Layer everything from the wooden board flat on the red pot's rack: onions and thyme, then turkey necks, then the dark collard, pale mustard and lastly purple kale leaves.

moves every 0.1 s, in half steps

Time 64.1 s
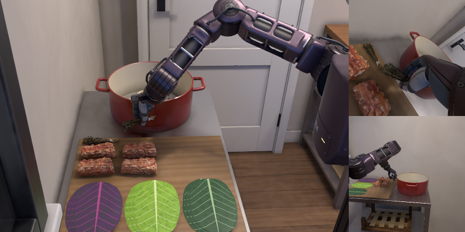C533 R477662500492600496455500589019t513524605i520555605m506555604r492535550l482534545e540587517

R506380511500494500500e538440524
R511388535500490500500e546448538
R518410563500488500500e557462556
R523440590500486500500e565482572
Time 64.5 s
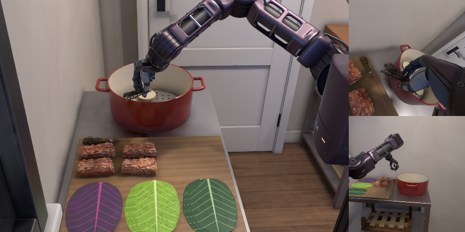C533 R479641506492600496449500586019t513524605i520555605m506555604r492535550l482534545e549577524

R529468607500484500500e569500581
R531486616500482500500e573514583
R532496618500482500500
R531498616501484499500e570546577
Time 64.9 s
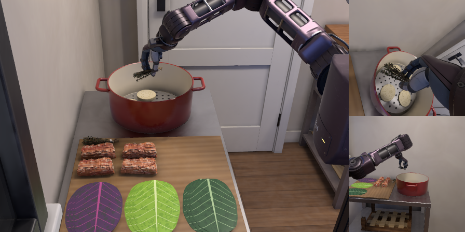C533 R484637529493600494440500580019t513524605i520555605m506555604r492535550l482534545e563579540

R530502614501484499500e567560571
R530512614500484500500e567564563
R529534604501484501500e558570552
R523562587501486501500e542576540
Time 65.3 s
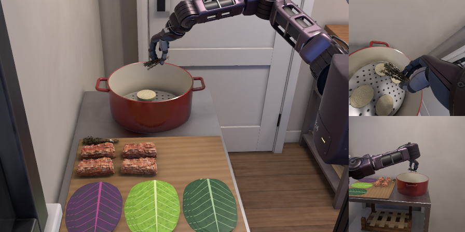C533 R490639552494600493431500572019t513524605i520555605m506555604r492535550l482534545e576591553

R516590559501488501500
R508608529500492500500t500505499
R503618508
R501620499500496500500
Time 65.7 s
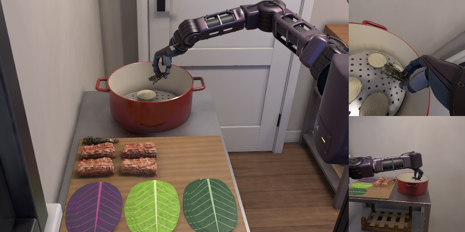C533 R492659560494600493427500568019t512524605i520555605m506555604r492535550l482534545e578602556

R501608499501496501500
R503586497
R503562497500498500500
R501544496
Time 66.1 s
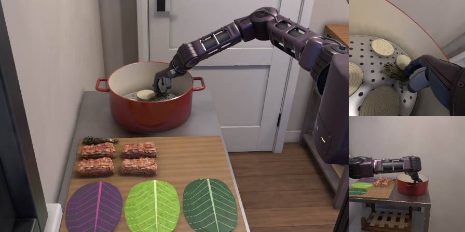C533 R492678560494600493425500567019t512524605i520555605m506555604r492535550l482534545e575608556

R500524497t500503499i500498500m500499500
R501510499t501500500i500499500m500499500
Rt500498500i500502500m500502500
Rt500496500i500504500m500504500
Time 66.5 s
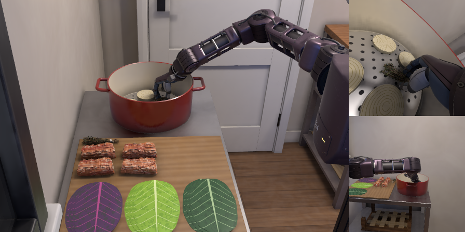C533 R492682560494600493425500566021t513523605i520556605m506556605r492535550l482534545e574610555

Ri500504500
Rt500496500i500502500m500502500r500500501l500500501
Rt500498500i500501500m500501500l500499502
Rr500500503l500499503
Rl500499503
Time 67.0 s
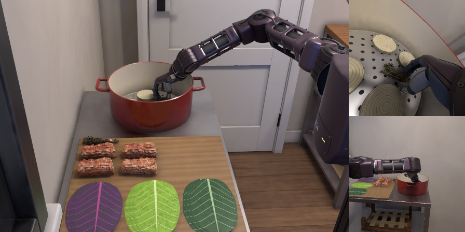C533 R492681560494600493425500566028t512519605i520560605m506559605r492535551l482533547e574610555

Rr500500503l500500503
hold
hold
R500468497501502501500r500499501
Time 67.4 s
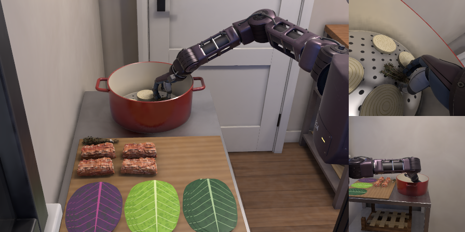C533 R492681560494600493425500566029t512518605i520560605m506560605r492535554l482533550e574610555

R497436494500504503500
R492406485499508504500l501500500
R484394474496512504500t500494500i500506500m500506501r500500501
R467396453495516506500r500500501
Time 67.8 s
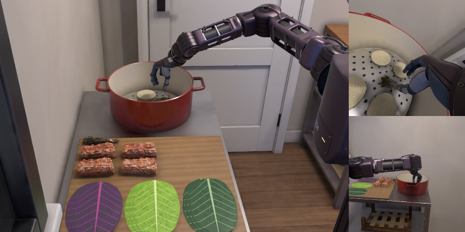C533 R490666558491599493429499570030t512518605i520561605m506561605r492534555l482533550e576605556

R456412436496520507500e455458475
R444434420496522507500i500502500e437462462
R436452410496522507500e425470451
R433472404495522509500e419482443
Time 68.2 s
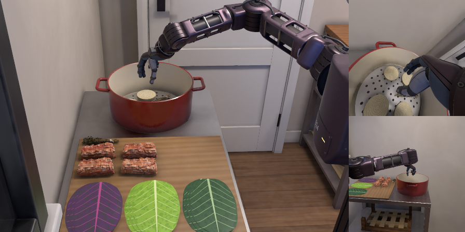C533 R480651543486599491440499580040t512513605i520566605m506565606r492534555l482533550e565598549

R432484400496522510500e419486435
R430492399496522510500e417492425
R430494399495522509500
R430498399495522509500
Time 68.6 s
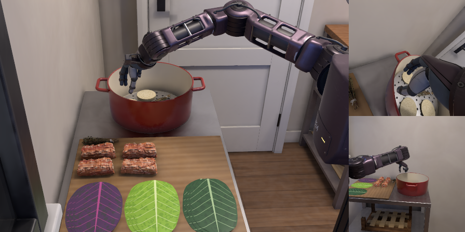C533 R464649521478597490454498589040t512513605i520566605m506565606r492534555l482533550e548596534

R433504402495522509500e426500395
R433518404496522510500e431510386
R436534407496522510500e440532383
R448564424496520510500e451560397
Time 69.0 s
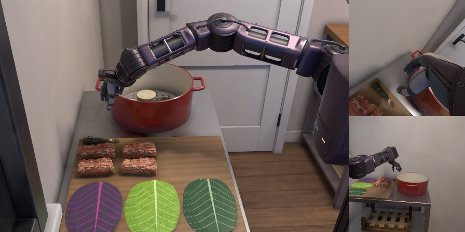C533 R450654503471595491468499595040t512513605i520566605m506565606r492534555l482533550e535599512

R464584445496516507500e466568413
R481582471497510506500e481562444
R494564486499506504500
R501536496
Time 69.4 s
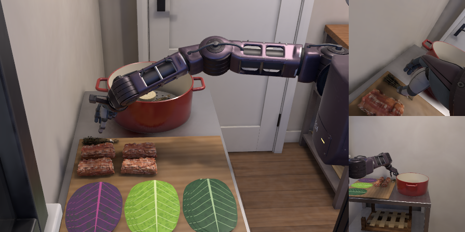C533 R446669497467594491475500597040t512513605i520566605m506565606r492534555l482533550e530611500

hold
R503500500
hold
hold
R500522500500504500500
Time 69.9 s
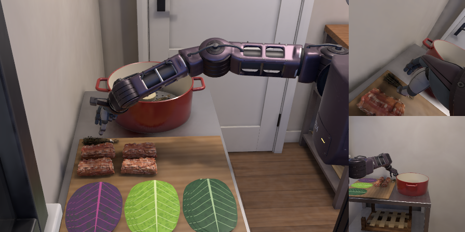C533 R446670498467594491475500597040t512513605i520566605m506565606r492534555l482533550e530612499

R499546501500506500500
R499560499
R500552497503502500500
R501530499
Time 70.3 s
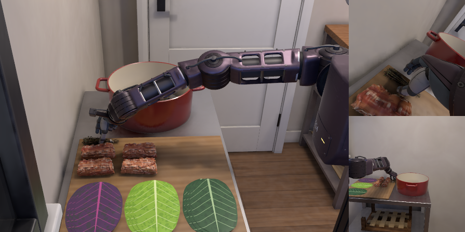C533 R446680498467594493478500598040t512513605i520566605m506565606r492534555l482533550e530620494

hold
hold
Rt500507500i500494500m500493500
Rt500513500i500488500m500487500
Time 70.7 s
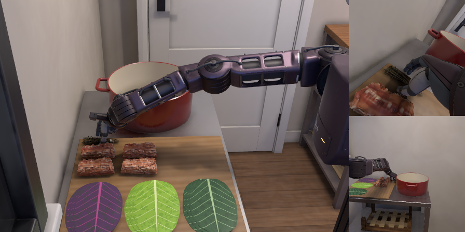C533 R446682498467594493478499598038t512514605i520565605m506564606r492534555l482533550e530622493

Rt500513500i500488500m500487500
Rt501501500i500501500m500498499
R503500494t501500499i500503499m499498497r500500498l500500498
hold
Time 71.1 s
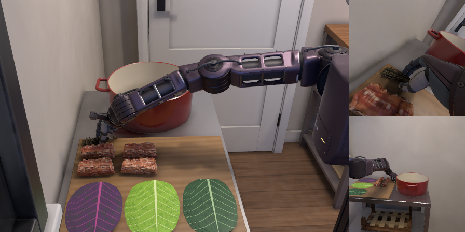C533 R446681498467594493478499598024t512522605i520558606m506559606r492534555l482533550e530622493

Rt500508498i499494499m500493498r500500497l500500498
Rt500507499m500494500l500500498
Rt500500501i500497501m500497501r500500502l500500502
Rt500501500i500502500m500501500
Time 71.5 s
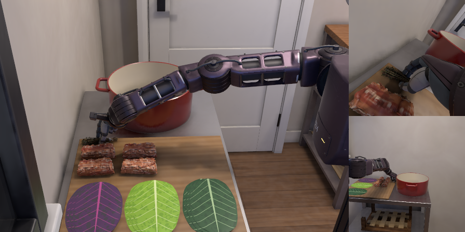C533 R446681498467594493478499598020t513523604i520556605m505555605r492534553l482533547e530622493

Rt501505499i500501500r500501500l500500501
Rm500500499r500500498l500500498
R501484499t500507498i500496499m500496499
R501458499500498500500t500505499r500500498
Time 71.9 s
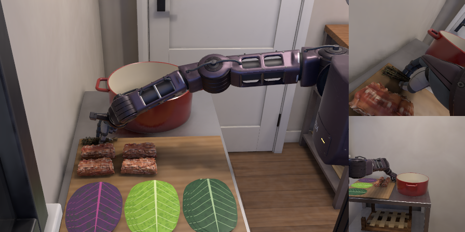C533 R446681498467594493478499598020t513525604i520558605m505556605r492534553l482533548e530621494

R503426500499494501500r500500498l501501498
R506402503499492501500r500500498
R510390512500488500500t500506499r500501498
R518388522501484499500i500498500l500500499
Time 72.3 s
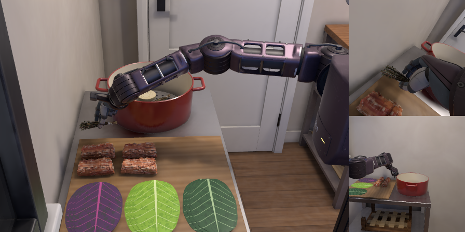C533 R447664499467594491473499596019t513524604i520556605m506555605r492534551l482534546e531609503

R528398540500480500500e534426584
R541412558499476499500e546434598
R552436573499472499500e560452608
R558458584500468500500e574470614
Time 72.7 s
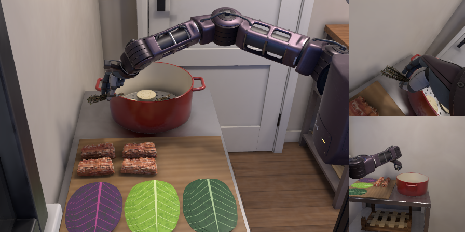C533 R452648508469594487460500592019t513524604i520557605m506555605r492535550l482534545e540596522

R561482590500468500500
R564498593500468500500
R562520589500470500500
R556540583500470500500
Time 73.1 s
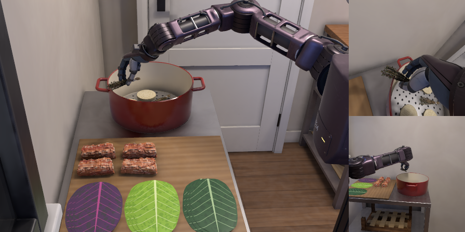C533 R466646528472594480439499579019t513524604i520557605m506555605r492535550l482534545e556597542

R547566566499474499500
R531586543499478499500e535536530
R518602522500484500500e510540512
R507608507501490499500e493540499
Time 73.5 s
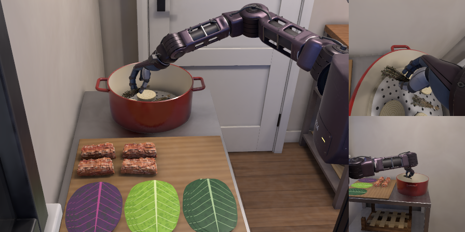C533 R473662538476594475427500569019t513524604i520557605m506555605r492535550l482534545e564604549

R504598501501494499500e489540495
R501576499500496500500e486532492
R501552499
R501536499
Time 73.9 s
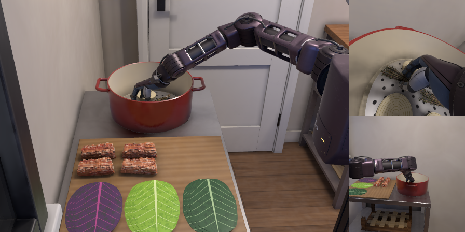C533 R473678539478594474425500566019t513524604i520557605m506555605r492535550l482534545e562611548

R501522499t501503500i500499500m500498500
Rt501500500i500499500m500499500
Rt500498500i500502500m500502500
Rt499496500i500505500m500505500
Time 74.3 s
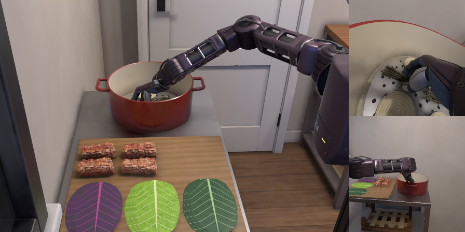C533 R473681539477594475425500567021t513523605i520557606m506556605r492535550l482534545e561612548

hold
Ri500502500
R500500497
Ri500499500m500502500
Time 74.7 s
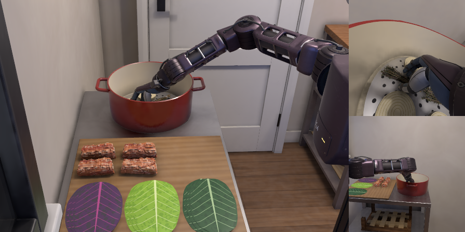C533 R473681539477594475425500567028t513520605i520561605m506559605r492535550l482534545e561612548

hold
hold
hold
R501472499
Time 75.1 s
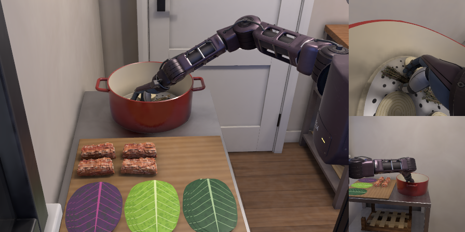C533 R473681538477594475425500567028t513520605i520560605m506560605r492535550l482534545e561612548

R501440499501504499500
R501408496501506499500t500499500m500499500r500500502l500500501
R502394489503508497500t500494500i500505500m500504500e510452504
R503392470503512497500t500482500i500516500m500516500e503448497
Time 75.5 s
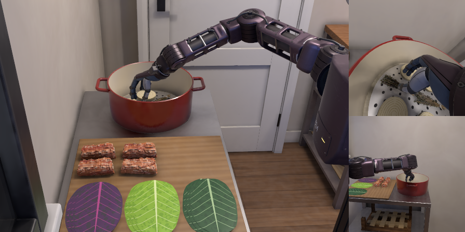C533 R473666538477594476428500569030t513518605i520561606m506561605r492535551l482534546e563606549

R504400446504516496500t500480500i500519500m500520501r500500502l500500501e488450486
R506424418504518493500m499515500l500500501e472460474
R508448398504522493500t500492499l500500501e458462460
R508470387504522493500r500500502l500500501e446464447
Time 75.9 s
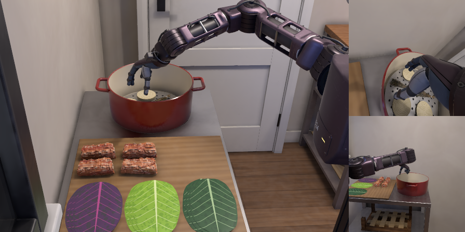C533 R474650524479596481437501578068t512499605i520580606m505580605r492535553l482534547e559597544

R509482382505522494500l500500501e440450430
R509490382505522491500l500500501e439438413
R510494384505522491500r500499501l501499502e440434397
R509512391505524491500e443450389
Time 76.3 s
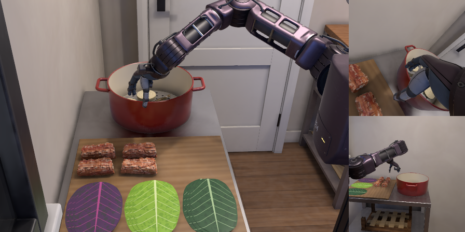C533 R476648501481597488450501586069t512498604i520580606m505580605r492535555l482534548e547586528

R508536401505522494500l500500501e445472386
R506568426504518496500l500500501e453504404
R504588455503512497500e460534435
R502584480501508496500e471546464
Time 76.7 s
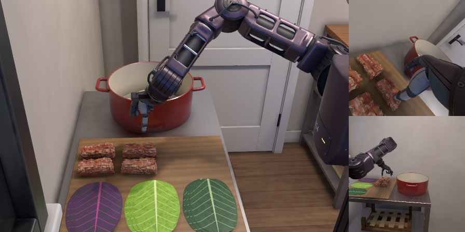C533 R477660486483598494461499592069t512498604i520580606m505580605r492534555l482533550e537585509

R501562493e481538482
R503534497500502500500
hold
hold
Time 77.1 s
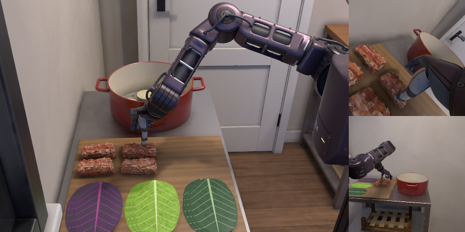C533 R477668486484598494463500593069t512498604i520580606m505580605r492534555l482533550e535590506

hold
hold
R501524496500502500500
R504548493500504500500
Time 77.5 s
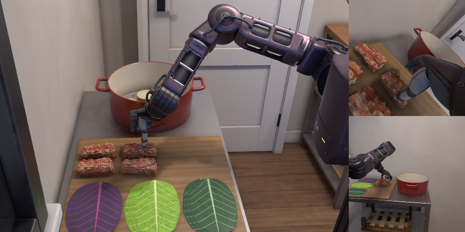C533 R477670486484598494464500593069t512498604i520580606m505580605r492534555l482533550e534591506

R503560494
R501552496
R503532497
hold
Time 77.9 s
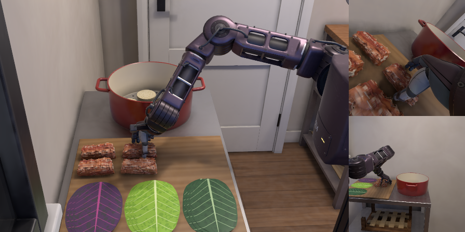C533 R477680485484599494465500594069t512498604i520580606m505580605r492534555l482533550e532598504

R501500499
Rt500506500i500495500m500494500
Rt500513500i500489500m500488500
Ri500489500m500488500
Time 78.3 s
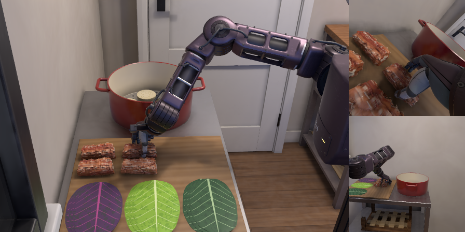C533 R477680485484599494465500594055t512505605i520573606m505573605r492534555l482533550e532599504

Rt500507500i500489500m500488500
Rt500496500i500489500m500489500
Rt500503500i499499500m501500500
Rt501510499m500502499r500500498l500500498
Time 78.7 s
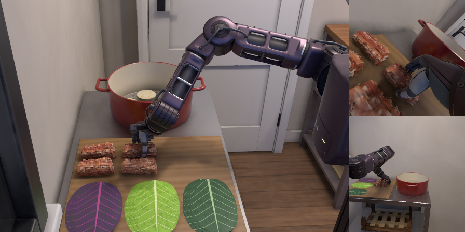C533 R477680485484599494465500594047t512506605i520566606m505564605r492534555l482533550e532599504

R503498497t501514499i499502499m500502499
Rt501512499i500496499m500497499r500500497l501500498
Rt501508499i500492499m500495499l501500498
Rm500494499r500500498
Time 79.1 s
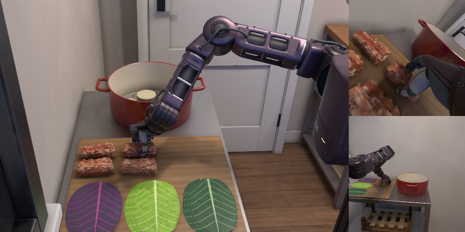C533 R477680485484599494465500594043t513511604i520569605m505566605r492534552l483533547e532599504

Rr500500498l500500498
Rt501509500m500496500r500500498l500500498
Ri499495500r500500498
R501482499500498500500
R501452499500496500500r499500498l500500498e509466508
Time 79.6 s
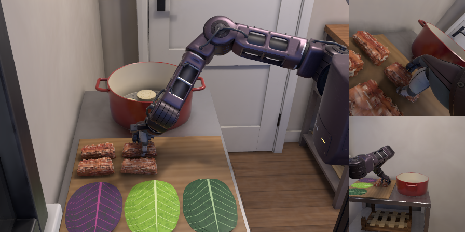C533 R477680485484599494464500593043t512511605i520568605m505565605r492534550l482533545e532598504

R501418499500494500500e517442514
R503392500500492500500e523430516
R502380507500488500500e533426529
R503378520500486500500t500509499r500501499l500501499e541432541
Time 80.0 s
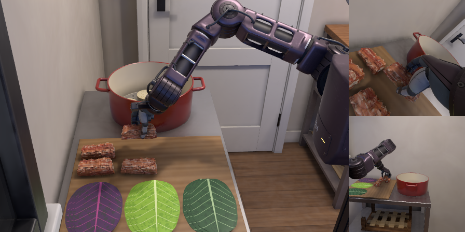C533 R477664485484599493460500592043t512511605i520568605m505565605r491533548l482533544e537585508

R506390544500480500500e550442558
R508412573500474500500e559458577
R509446599500470500500e564480593
R511482614500470500500e564514604
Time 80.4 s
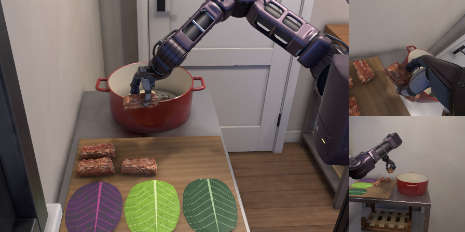C533 R478644496485598491447500585043t512511605i520568605m505565605r492534548l482534543e548576523

R512510616500472500500t501509499r500501500l500501500e562552610
R512528616500472500500e560580606
R511534614500472500500e564584593
R511536617501474501500e563578576
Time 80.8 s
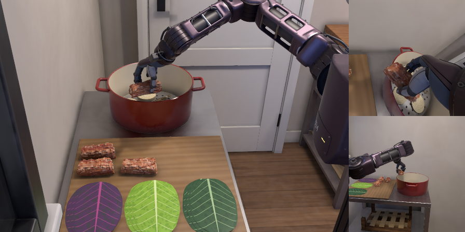C533 R480648522488598487430501571043t512511605i520568605m505565605r492535547l482535543e560589543

R511536614501474501500r500501499e560556556
R511536614501474501500
R511538614500474500500
R511542614500474500500
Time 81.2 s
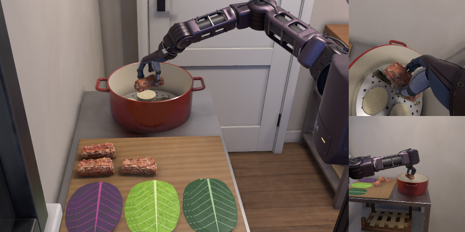C533 R481654543490598486419500559043t512511605i520568605m505565605r492536547l481535543e571599553

R509550607501474501500
R509560599501474501500
R508568573503478500500
R504566537503486500500
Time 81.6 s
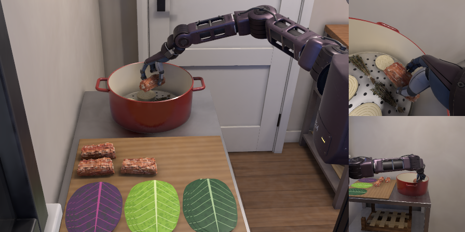C533 R483667565493598484410501543043t512511605i520568605m505565605r492536547l481535543e572607554

R503558508
R501542496
R501524496t501505500i500497500m500498500e491508497
Rt500501500i500499500m500499500e494500497
